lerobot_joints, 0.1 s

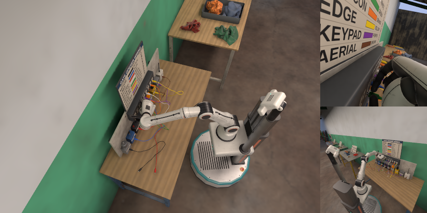R joints -3 35 70 -91 102 100, 746 -190 252, 28 -41 -87, -35 -88 31, 0, tips 22 52 155, 29 80 157, 9 64 89, -15 62 79, -31 60 72. Torso joints 466. Base. Camera 560 721 1819, 2 -50 -87, -100 5 -5
{"j1.pos": -3.4, "j2.pos": 35.4, "j3.pos": 70.2, "j4.pos": -91.4, "j5.pos": 101.6, "j6.pos": 100.4, "grip.pos": 0, "thumb_x.pos": 21.7, "thumb_y.pos": 51.7, "thumb_z.pos": 155.5, "index_x.pos": 28.5, "index_y.pos": 79.7, "index_z.pos": 157.3, "middle_x.pos": 9.1, "middle_y.pos": 63.8, "middle_z.pos": 89.5, "ring_x.pos": -14.7, "ring_y.pos": 61.5, "ring_z.pos": 79.2, "little_x.pos": -31.5, "little_y.pos": 59.9, "little_z.pos": 72.0, "t1.pos": 466.5, "forward.pos": 0.0, "left.pos": 0.0, "turn_left.pos": 0.0}

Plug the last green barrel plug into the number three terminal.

{"j1.pos": -3.2, "j2.pos": 36.7, "j3.pos": 68.4, "j4.pos": -91.5, "j5.pos": 101.5, "j6.pos": 99.1, "grip.pos": 0, "thumb_x.pos": 26.3, "thumb_y.pos": 68.5, "thumb_z.pos": 146.0, "index_x.pos": 29.5, "index_y.pos": 63.7, "index_z.pos": 147.3, "middle_x.pos": 9.1, "middle_y.pos": 63.8, "middle_z.pos": 88.5, "ring_x.pos": -14.2, "ring_y.pos": 61.2, "ring_z.pos": 79.5, "little_x.pos": -30.6, "little_y.pos": 59.3, "little_z.pos": 72.5, "t1.pos": 466.4, "forward.pos": 0.2, "left.pos": 0.0, "turn_left.pos": 0.0}
